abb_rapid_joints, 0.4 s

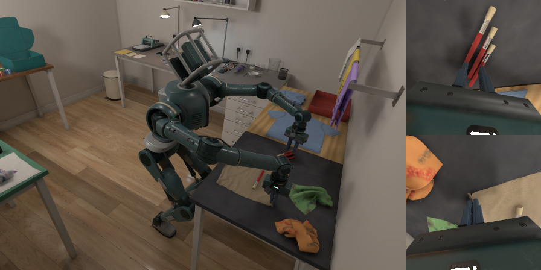R joints 98 21 -113 62 -74 73 127, 599 -157 783, 4 3 -100, -100 0 -4, 2. L joints 95 32 -99 66 97 -86 -77, 581 222 820, -1 -1 -100, -93 36 0, 26. Torso joints 249. Base. Camera 635 -940 1592, -38 73 -57, 86 50 6
T_ROB_R: MoveAbsJ [97.9,21.2,-113.0,61.7,-73.7,73.0,127.1], vmax, fine, tool0;
T_ROB_R: g_MoveTo 1.9;
T_ROB_L: MoveAbsJ [95.3,31.7,-99.2,66.3,97.4,-85.9,-77.1], vmax, fine, tool0;
T_ROB_L: g_MoveTo 25.6;
Set_torso [249.2];
Set_base [0.0,0.0,0.0];

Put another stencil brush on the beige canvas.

T_ROB_R: MoveAbsJ [97.8,21.2,-113.0,61.6,-73.7,73.0,127.1], vmax, fine, tool0;
T_ROB_R: g_MoveTo 0.0;
T_ROB_L: MoveAbsJ [93.1,35.2,-97.7,58.2,95.6,-86.1,-97.3], vmax, fine, tool0;
Set_base [0.1,0.1,0.0];
